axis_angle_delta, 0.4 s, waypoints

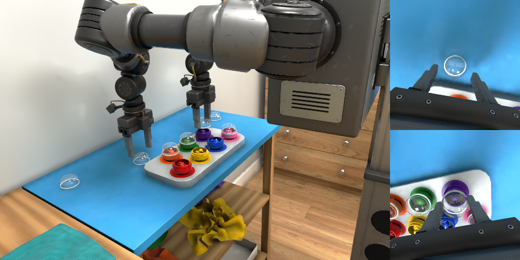R 466 -74 85, 0 0 -100, 0 -100 0, 53. L 574 135 47, 0 0 -100, 0 -100 0, 70. Base. Camera -100 757 475, 54 -75 -39, -82 -57 -6

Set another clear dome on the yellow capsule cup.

right position: 0.0 0.0 -2.2; rotation: -0.40 0.80 -0.44 0.1; gripper: 5.0
left position: 0.0 0.0 -3.2; rotation: -0.06 -0.77 -0.63 0.1
base: 0.0 0.0 0.0
